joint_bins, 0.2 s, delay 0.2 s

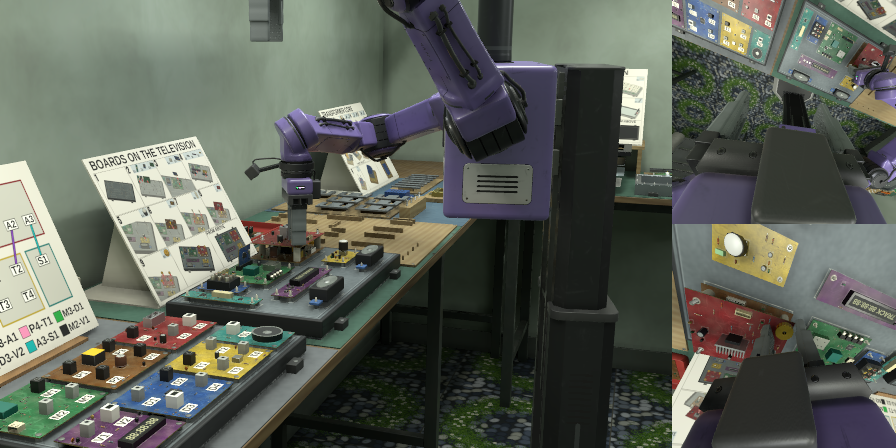R joints 63 43 108 118 -67 -121 -86, 417 -119 894, 0 0 -100, -32 95 0, 33. L joints 153 41 66 93 10 -139 102, 407 196 1287, 0 0 -100, 0 -100 0, 94. Torso joints 749. Base. Camera 133 1513 1275, 12 -97 -21, -99 -13 1

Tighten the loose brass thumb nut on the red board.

118 125 137 128 128 118 56 90 128 128 128 128 127 128 128 255 129 128 128 128
